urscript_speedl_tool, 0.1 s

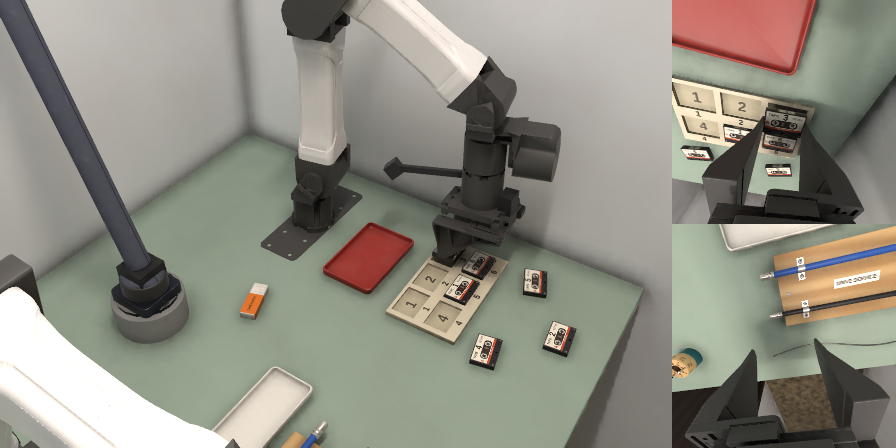R -104 628 221, -6 100 2, 56 2 83, 75. L 165 710 809, 4 100 -8, 54 5 84, 49. Camera 1592, 0 64 77, 100 1 0

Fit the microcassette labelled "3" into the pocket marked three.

speedl(in_tool([0.000, 0.000, 0.000, 0.00, 0.00, 0.00]), a=5) # right
rq_move(0) # right
speedl(in_tool([0.004, 0.001, 0.023, -0.02, 0.03, -0.01]), a=5) # left
rq_move(97) # left
